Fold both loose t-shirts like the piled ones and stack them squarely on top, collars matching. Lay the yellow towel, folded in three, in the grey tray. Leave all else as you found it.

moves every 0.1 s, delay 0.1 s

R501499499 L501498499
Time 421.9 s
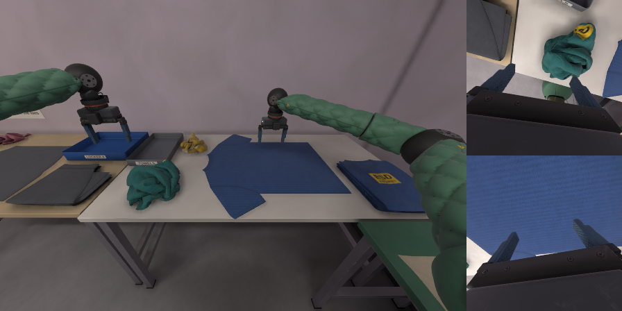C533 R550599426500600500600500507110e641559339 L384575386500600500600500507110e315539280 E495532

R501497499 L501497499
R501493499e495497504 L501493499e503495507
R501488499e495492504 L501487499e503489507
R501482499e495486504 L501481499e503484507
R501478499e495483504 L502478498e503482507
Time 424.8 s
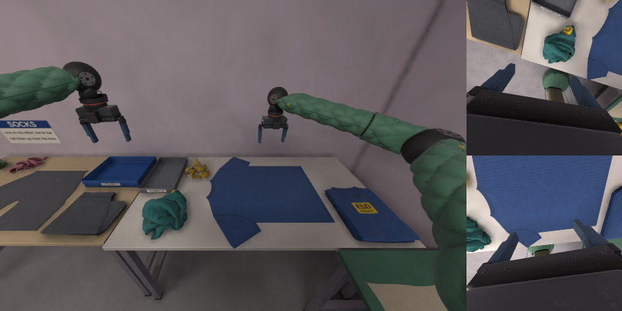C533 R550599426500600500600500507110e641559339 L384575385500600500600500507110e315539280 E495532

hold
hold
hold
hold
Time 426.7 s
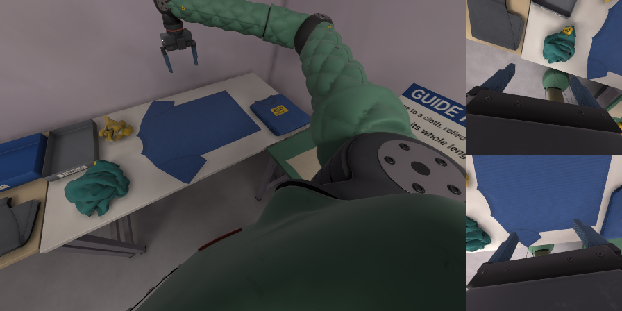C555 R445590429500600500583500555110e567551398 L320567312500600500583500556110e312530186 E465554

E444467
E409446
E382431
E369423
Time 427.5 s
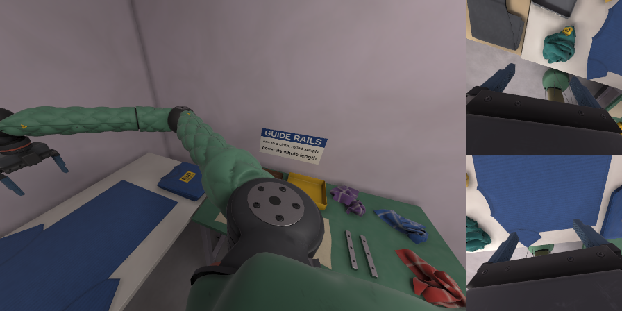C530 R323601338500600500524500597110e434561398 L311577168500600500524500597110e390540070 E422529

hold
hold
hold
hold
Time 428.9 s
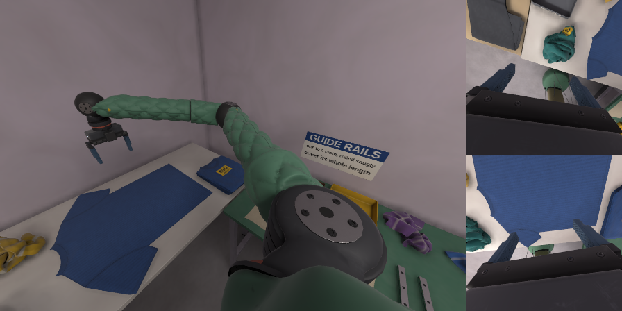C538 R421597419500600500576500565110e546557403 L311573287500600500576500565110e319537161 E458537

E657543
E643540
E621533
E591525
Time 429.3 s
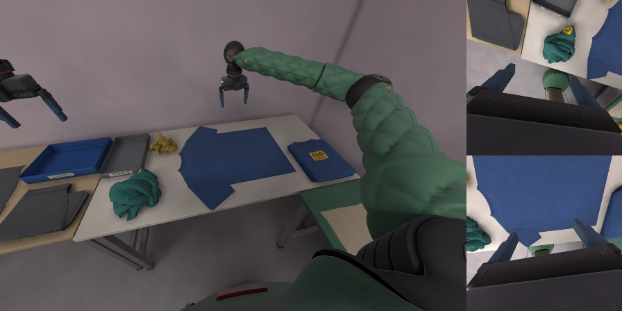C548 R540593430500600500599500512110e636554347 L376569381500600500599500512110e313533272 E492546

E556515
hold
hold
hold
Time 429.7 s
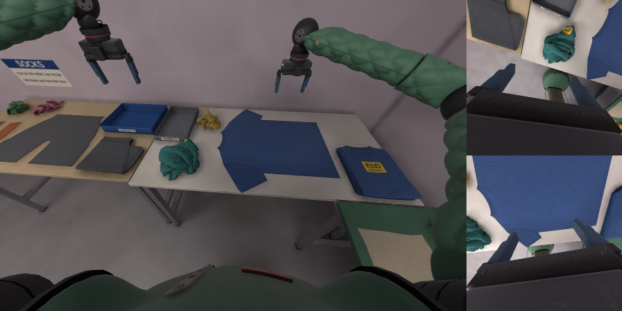C550 R568592422500600500600500498110e651553326 L399569396500600500600500498110e321532297 E500549

hold
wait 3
B502499499
B505496498
R502499500 B509493498
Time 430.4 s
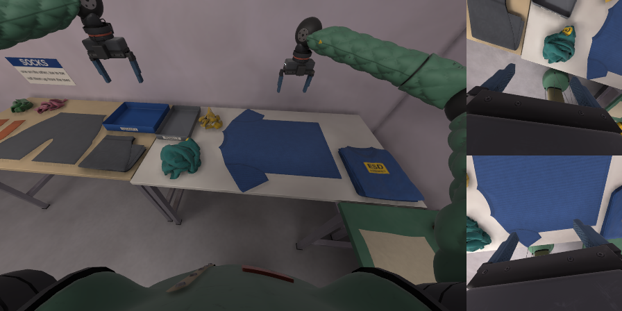C550 R568592422500600500600500498110e651553327 L399568397500600500600500498110e321532298 E500549

B514490497
B518487495
B520484493
B523482493
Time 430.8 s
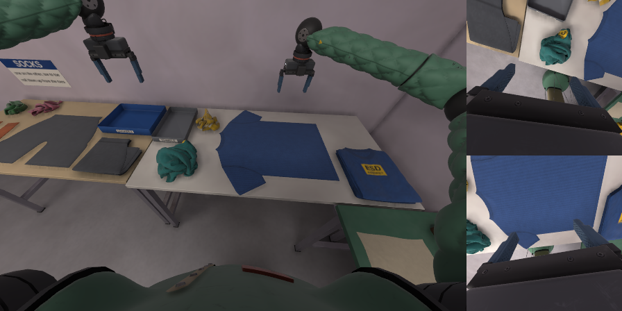C550 R569593423500600500600500498110e653553328 L399569397500600500600500498110e323532301 E500549

B526480493
B529478492
B530477491
B530476490
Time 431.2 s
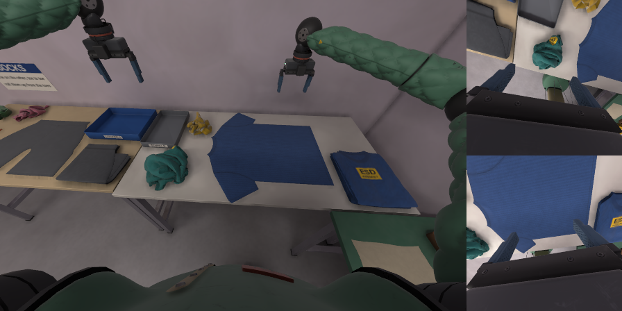C550 R568592422500600500600500498110e653553328 L399568397500600500600500498110e323532301 E500549

B531476490
B531476491
B530477491
B528478491
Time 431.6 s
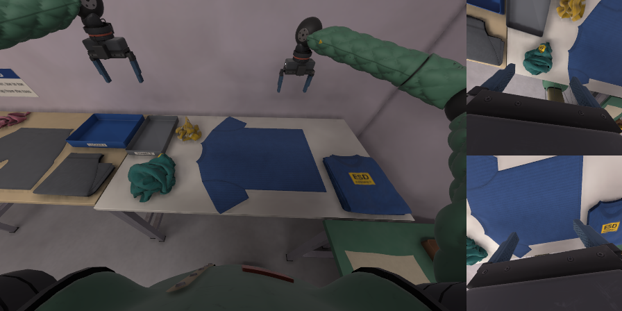C550 R568593422500600500600500498110e652553327 L399569396500600500600500498110e322532300 E500549

B526481492
B523483494
B521484494
B517487495
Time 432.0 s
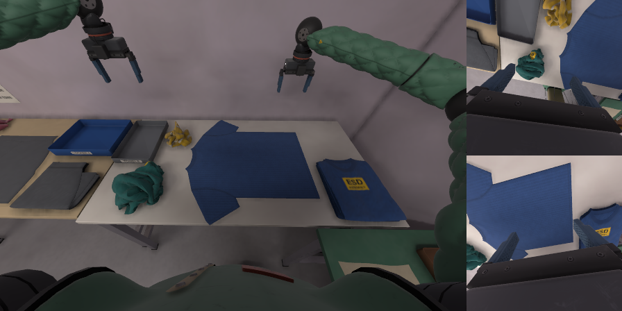C550 R568592422500600500600500498110e652553326 L399568396500600500600500498110e321532298 E500549

B513490496
B509493497
B505496498
hold
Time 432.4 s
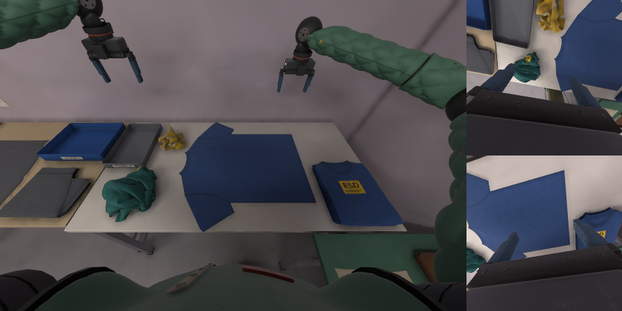C550 R568593421500600500600500498110e651553325 L399568396500600500600500498110e320532297 E500549

hold
hold
hold
hold
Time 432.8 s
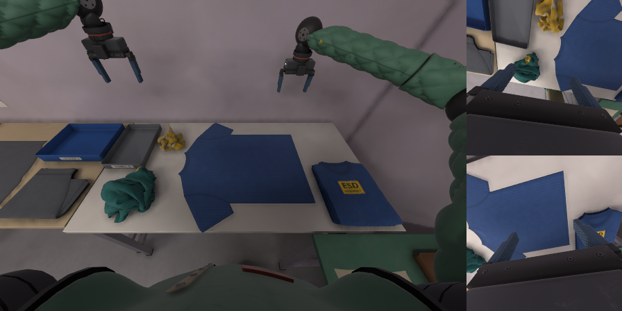C550 R568592422500600500600500498110e651553327 L399568396500600500600500498110e321532298 E500549

hold
hold
hold
hold
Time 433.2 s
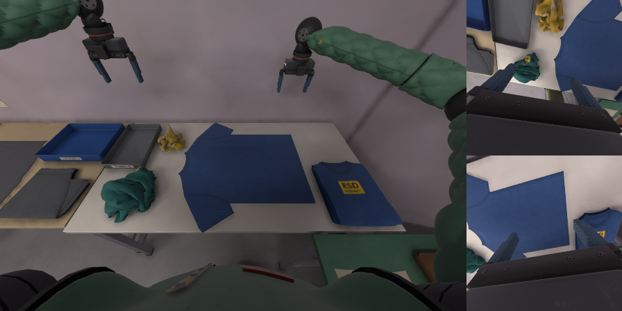C550 R568593422500600500600500498110e651553326 L399569396500600500600500498110e321532297 E500549

R504508487500505500495 L509510487500505500496
R508517476500511500490 L518522476500511500491
R510522471500514500500 L523528471500514500500
R511520471500514500495 L523527471500514500496
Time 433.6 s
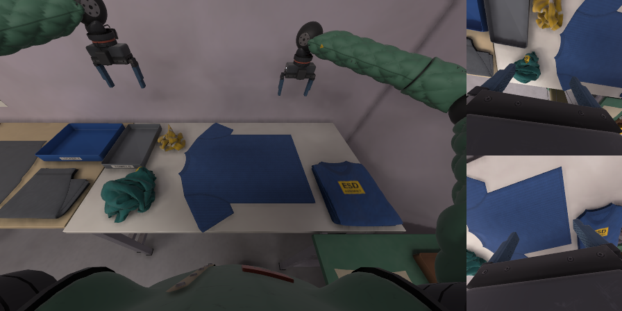C550 R570597416500600500599500488100e656556321 L403575390500600500599500488101e319535296 E500549

R510521471500513500500 L522528471500513500500
R509522471500513501495 L522528472500513500495e500506502
R509521472500514501500 L521528472500513500500
R509521472500514500495 L521527472500514500496
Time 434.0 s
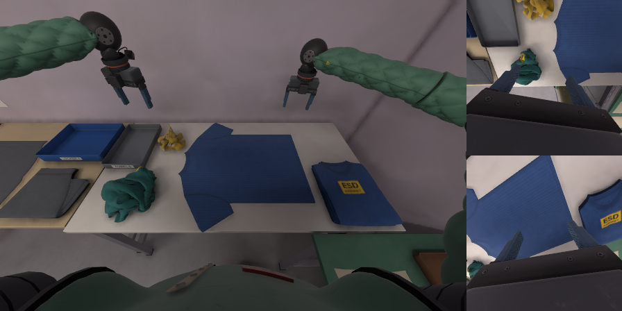C550 R573607403500600500594500466090e663560313 L413588378500600500594500467092e317538294 E500549

R509521471500513500500 L521528471500514500500
R509520471500513500495 L521527471500513500495
R509521472499513500500e511506485 L521528471500513500500
R509521472499513500495 L522528471499514499496
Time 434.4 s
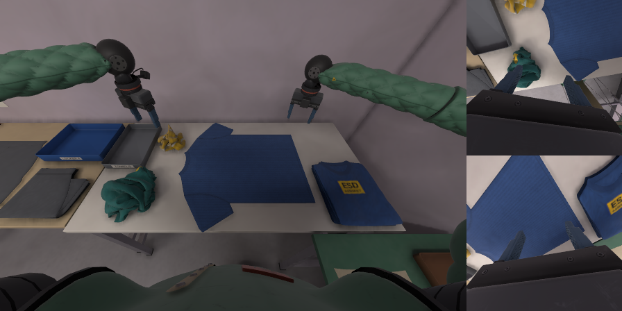C550 R577617392500600500586500449080e669563305 L421601366500600500586501449083e317543294 E500549

R509521471500514500500 L522528471499514499500
R509521471500514500495 L521528472500514500496e506507512
R509522471500514500500 L521529471500514500500
R508520472500513500495 L521527472500513500495
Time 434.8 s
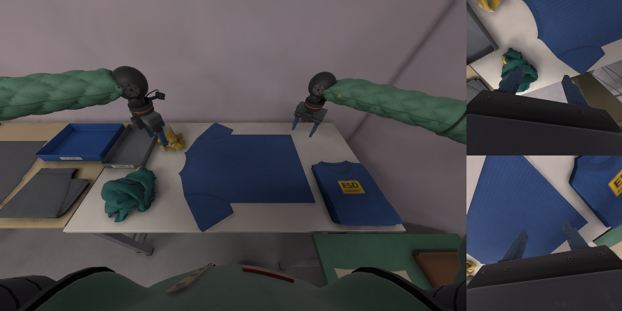C550 R580625382500600500576500435070e674565296 L429612356500600500576500435075e318546297 E500549

R509521471500513500500 L521528472500513500500
R509521471500513500495 L521528471500513500496
R508521472500513501500 L520528471500513499500
R508521472500514500495 L520528472500514499496e510512517
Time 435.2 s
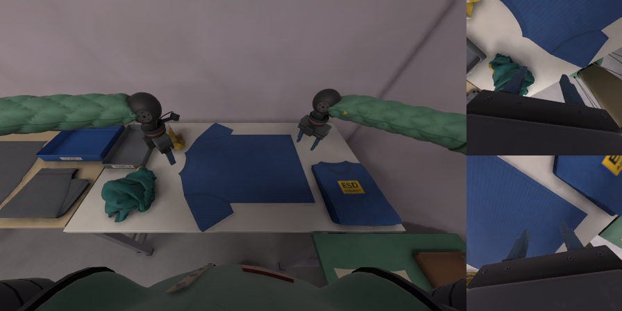C550 R583635370500600500562500421060e679568287 L437624345500600500562500422066e320551302 E500549

R508520472500514500500 L520527472500514500500e513510521
R508521471500513500495 L521528471500514500495e514512523
R508521471500513500500 L521529471500513500500
R508521472500513500495 L520528472500513500496
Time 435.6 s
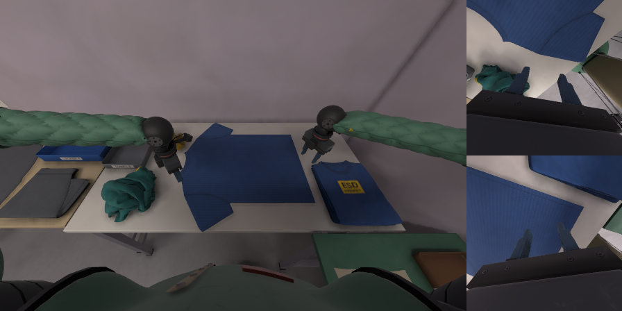C550 R587645357500600500543500410050e683570277 L446637332500600500543500410057e325556310 E500549

R508520471500513500500 L520528472500513500500
R508521471500514500495 L520528472500513500496
R508520472500514500500e505501484 L519526475499513500500
R507520473500513500500e505498486 L512517484
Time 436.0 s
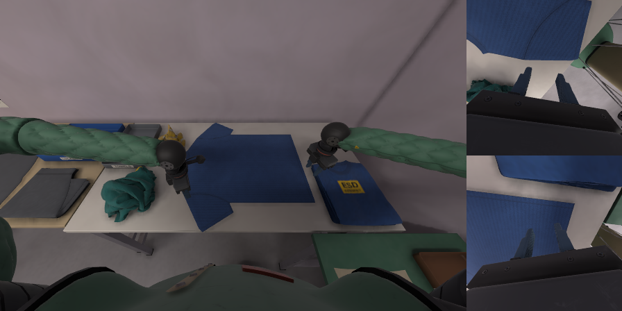C550 R590654346500600500524500403040e686571268 L455650321499600500525500403049e333564320 E500549

R504511483500507500500e502500493 L504506494500503499500
hold
hold
R499498500500500500500
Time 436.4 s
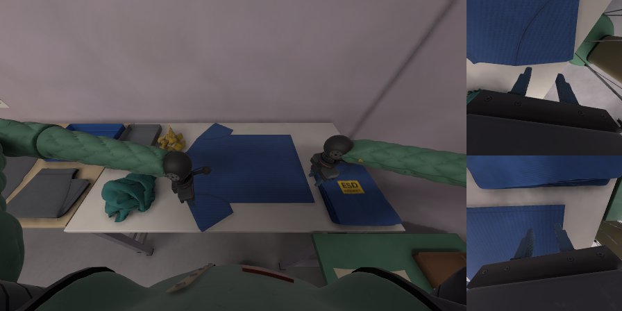C550 R591658342500600500518500402040e686571265 L456652319500600500522500403049e334566321 E500549

hold
hold
R499498498 L499498499
R499497498
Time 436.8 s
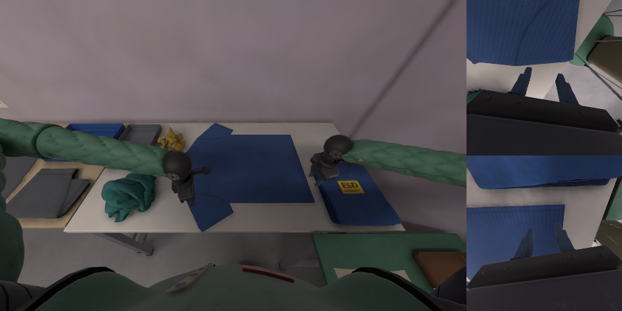C550 R591658342500600500518500402040e686571265 L456652319500600500522500403049e334566321 E500549

hold
hold
hold
R501508494500504500490 L503513496500504500491
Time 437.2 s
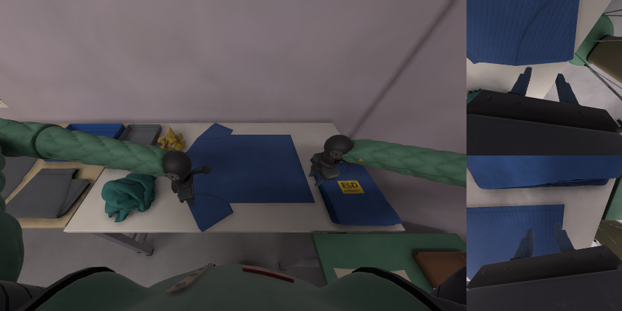C550 R591657342500600500518500402040e686570265 L456651319500600500522500403049e334566321 E500549

R502519489500508500500 L507527494500509500500e513514513
R503524486500509500500 L510534493500511500500
R503524486500509500500 L510534494501512500500
R503524486500509500500 L510534493501511500500
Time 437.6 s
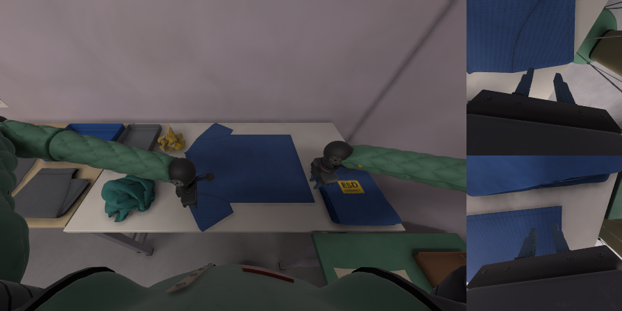C550 R592665338500600500508500400030e687572263 L459662318500600499510499401040e340573326 E500549

R502523487500508499500 L509532492500510500500
R501521488501505499500 L509527485500507500500e516518512
R501519490 L508522477
R502518491500501500500 L508518472
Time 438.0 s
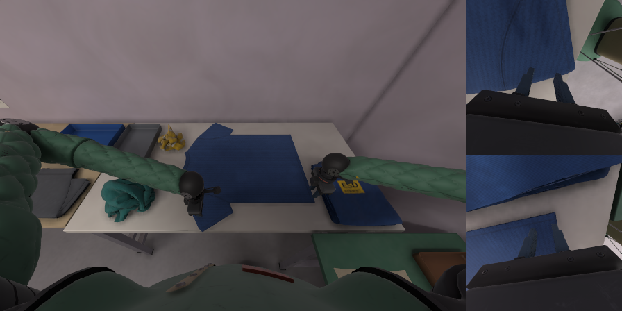C550 R593676332500600500498500400030e687575261 L464676311499600500498500400040e346582330 E500549

R502517492 L507517473
R501510495 L505510483
hold
R499498499
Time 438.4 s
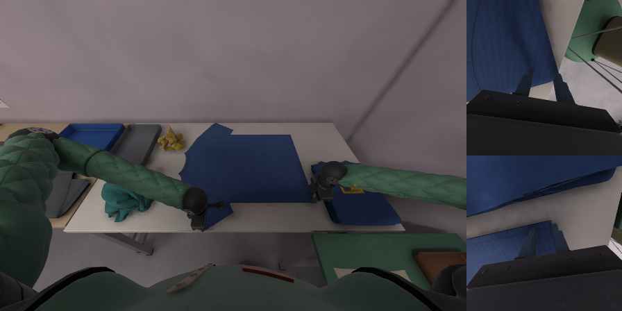C550 R594681331500600500498500400030e686576261 L465681304499600500498500400040e349588331 E500549

hold
L499499499
hold
R498500499 L499501501
R497503499 L499504505
R497504499 L499504506
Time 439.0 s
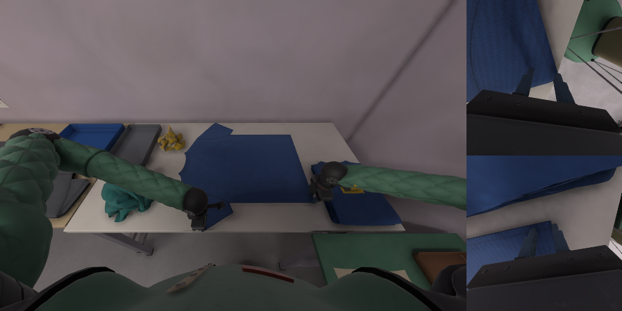C550 R594682330500600500498500400030e686577262 L465682305499600500498500400040e349588331 E500549

hold
hold
hold
hold
hold
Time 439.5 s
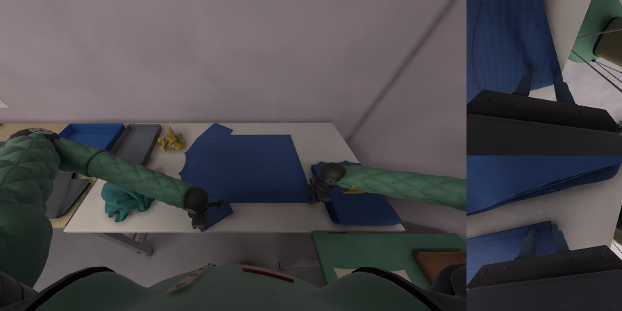C550 R593683330500600500498500400030e686577262 L465682306499600500498500400040e349588331 E500549

L499500499
R499500499 L499501499
R499501499 L499502499
R500502499 L499502499
R500501499 L499502499
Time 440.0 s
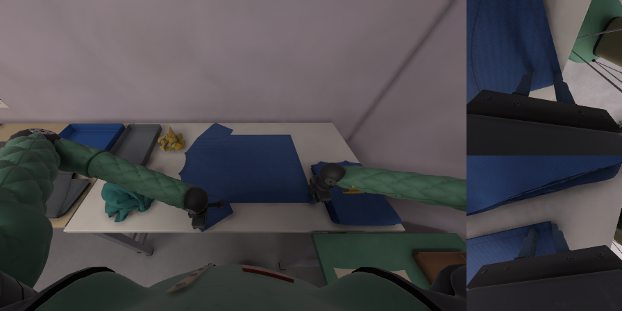C550 R593684330500600500498500400030e686577262 L465683306499600500498500400040e349589331 E500549

R499501499 L500502499
R499502499 L500502499
hold
R499501499
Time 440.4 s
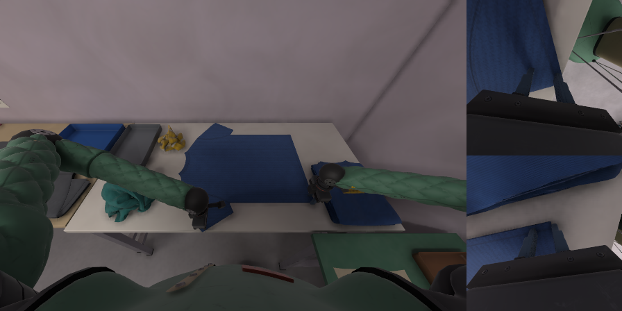C549 R593684331500600500498500400030e686578262 L466684307499600500498500400040e350589331 E500549

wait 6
R499501499500500500494 L499501500500500500492
R499501500 L499501501
R500501501499500500490 L499501502500500499490
R500501501 L499502502500500499495
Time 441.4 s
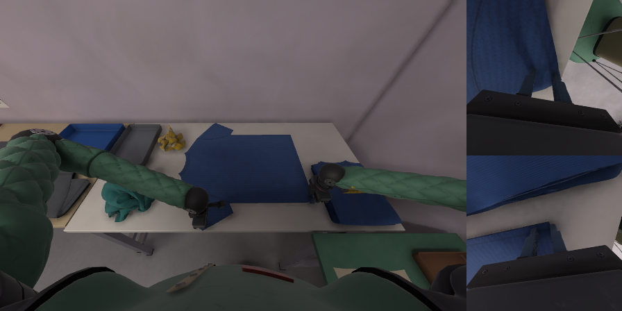C550 R593684331500600501498501400021e686578263 L466684307499600500498500400030e349589331 E500549

R499501501500500500496 L499501502501500500490
R499501501 L499501502
R500501501500499500495 L499501502500500500496
R500501501 L499501503
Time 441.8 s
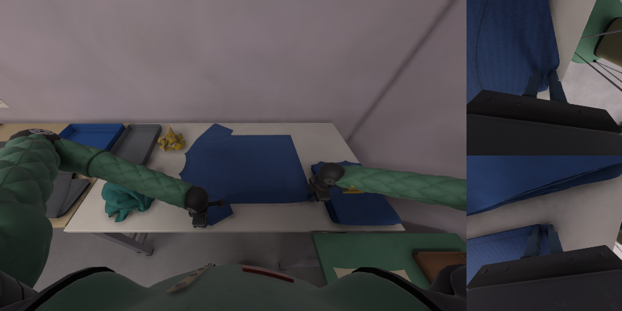C549 R593684332500600500498500400012e686578263 L466684308500600500498500400016e349589331 E500549

R499501501499500500497 L499502503500500500493
R499501502 L499501502
R499501502500500500497 L499501502500500500497
L499502503
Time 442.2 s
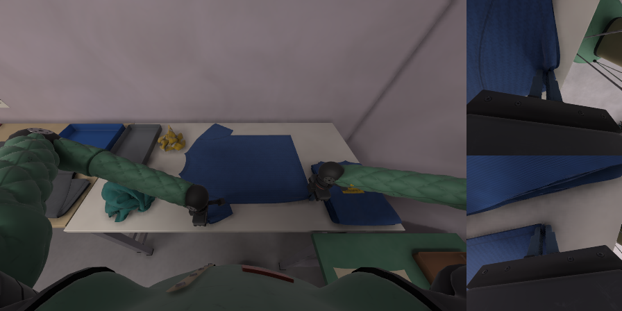C549 R593684333500600500498500400005e686578264 L466684309500600500498500400005e349588331 E500549

R499501501 L500501503
L499501502
R499501502 L499502502
R499501501500500500490
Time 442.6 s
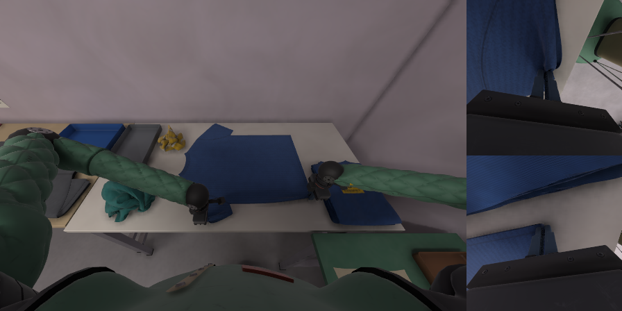C549 R593684333500600500498500400005e686578264 L466684311500600500498500400005e349588331 E500549

hold
hold
hold
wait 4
R500496501498500500500 L499489504499499499500
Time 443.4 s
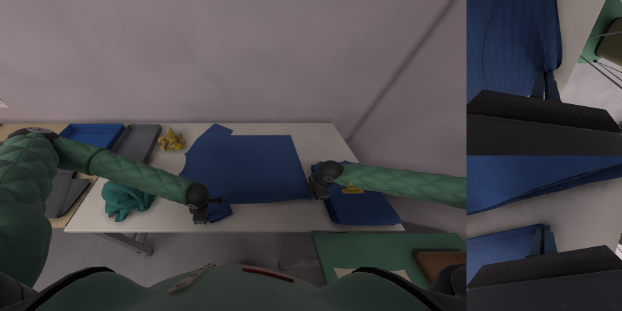C549 R593684334500600500498500400004e685578264 L466684311500600499498499400005e349588331 E500549

R500491503495500500500 L499477509496499499500
R499487505494500501500 L499470513495500500500
R499486506494500500500 L499470515494500500500
R499486507494500500500 L499471517494500500500
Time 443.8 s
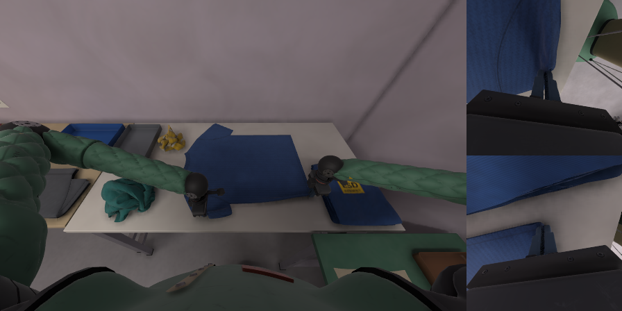C550 R593679336499600491499491400004e685578266 L466672317500600492499492400005e347579331 E500549

R499486508494500500500 L499471520494500500500e499476504
R499487509494500500500 L499473523494500500500e501476505
R499488510494500499500 L499475524494500500500
R499488511494500499500 L499477526494500500500
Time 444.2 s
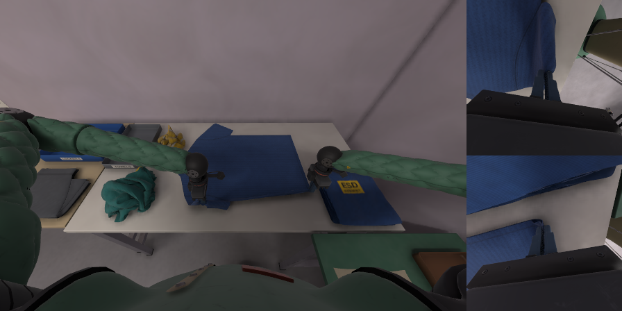C550 R593674340500598483498483402004e683578271 L466661327500599483498483401005e346570332 E500549

R500489512494500500500 L499478528494500500500
R500490512493500500500 L499480530494500500500
R499491512494500500500 L499483531494500500500
R499491513494500500500 L499485533494500500500e507490508
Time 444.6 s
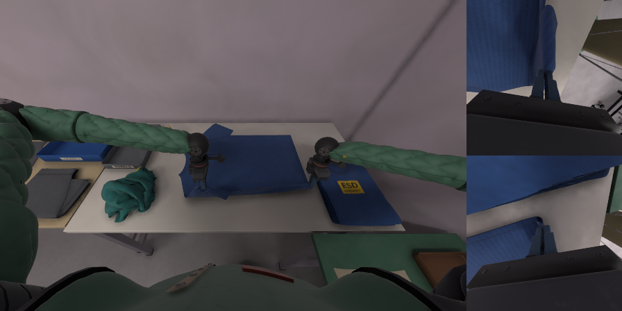C550 R594671346499597474499474403004e681578276 L466654340500597474499474403005e347565333 E500549

R499493514494500500500 L499487534495500500500
R499494514494500500500 L499490534495500500500
R499495514494500499500 L499494534494500500500
R499496515494500499500 L498497534494500500500
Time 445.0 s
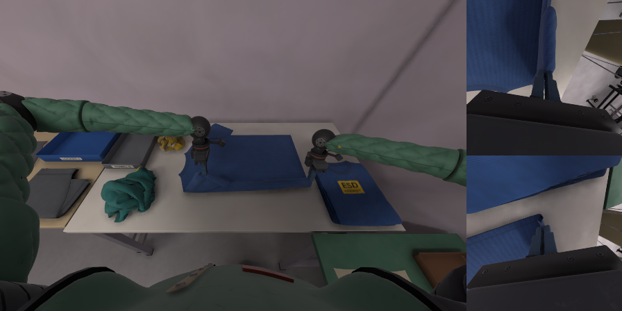C550 R594669352499594465498465406004e678580282 L466650354500594466498466406004e350562336 E500549

R499497515494500500500 L498499535494500500500e516502513
R499499514494500500500 L499502534494500500500e518504514
R500500514494500500500 L499504534495500500500e520505515
R499501513494500500500e486506523 L499507532495500500500
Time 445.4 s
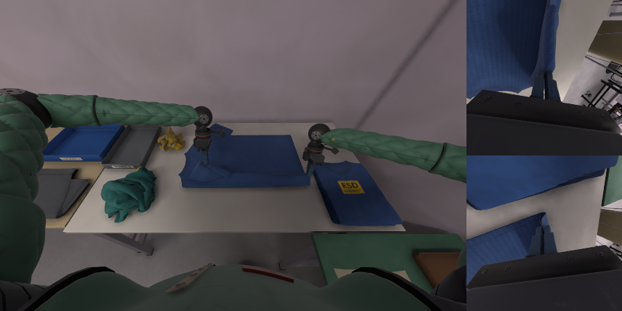C550 R594669357499591458499458409004e675582289 L466651367500591459498459409004e356563340 E500549

R499502512494500500500 L499510531495500500500
R499502512494500499500 L499512531494500500500
R499505512494500499500 L499516529494500500500
R499505512494500500500 L499517528495500500500
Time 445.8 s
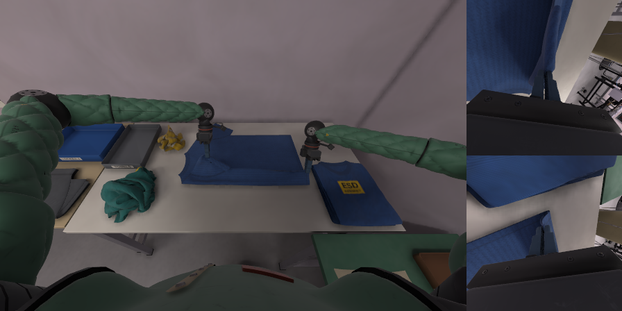C550 R594671363499586450498450414004e670583296 L467658381500587450499450413004e363568345 E500549

R500506510494500500500 L499519526495500500500
R499507509494500500500 L499521524494500500500e528517514
R499508508494500500500 L499522521494500500500
R499508507494500500500 L499523518495500500500
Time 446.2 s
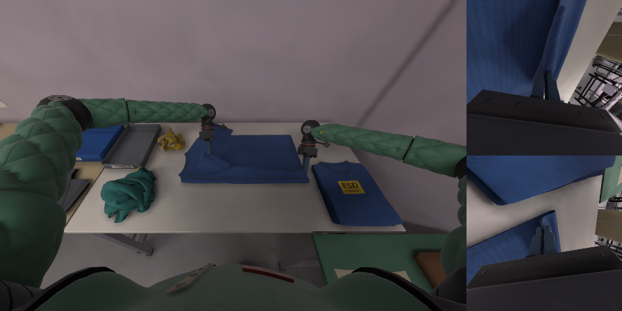C550 R594674367498582443499443418004e666586301 L467665390500582443498443418004e372573349 E500549

R499508506494500500500 L499525517495500500500
R499509505494499499500 L499527514495500500500
R499509504495500499500 L500525511495500500500e531522510
R499505502497500500500 L499516506497500500500
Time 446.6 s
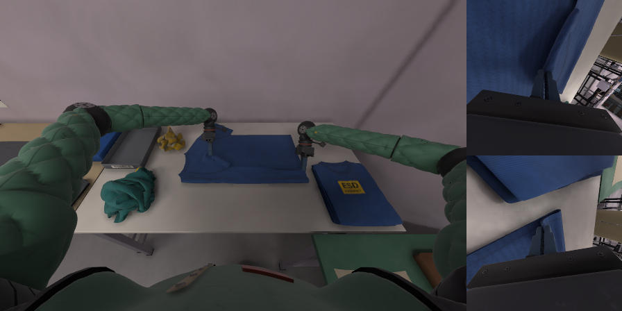C550 R594679369499577436499436423004e661590306 L467677397500577437499437423004e381582352 E500549

hold
hold
hold
hold
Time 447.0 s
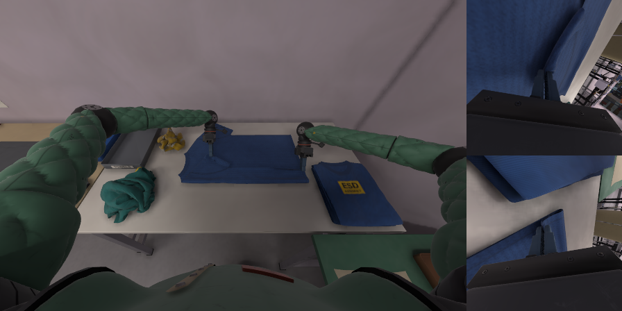C550 R594679370498577436499436423004e661590307 L467678397499577436499436423004e383583352 E500549

hold
hold
L499500499
L499499499
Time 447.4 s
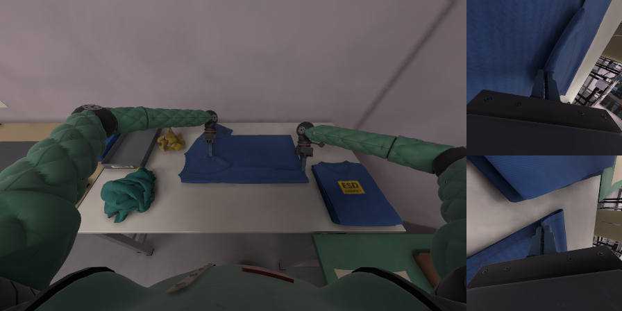C550 R594679370498577436499436423004e661590306 L467678397499577436499436423004e383583352 E500549

hold
hold
hold
R500499499500500500510 L499499499500500500506
R499499499500500500506
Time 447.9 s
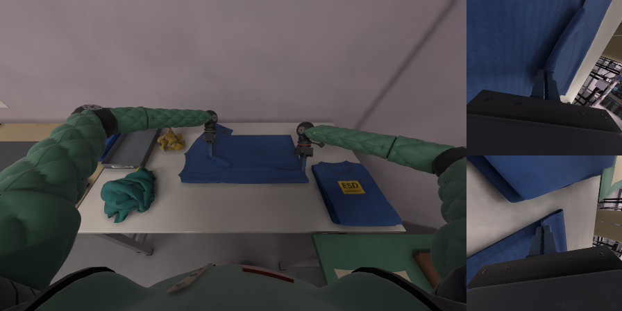C550 R594679370498577436499436423004e661590306 L467678398499577436499436423004e383583352 E500549

R499498499
hold
L499499499500500500497
hold
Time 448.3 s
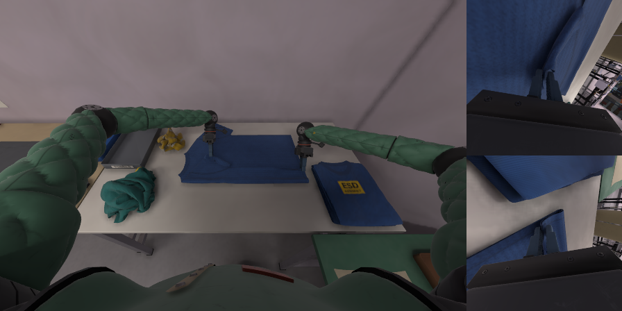C550 R594679370498577436499436423010e661590306 L467678397499577436499436423010e383583352 E500549

hold
L499498499500500500505
hold
hold
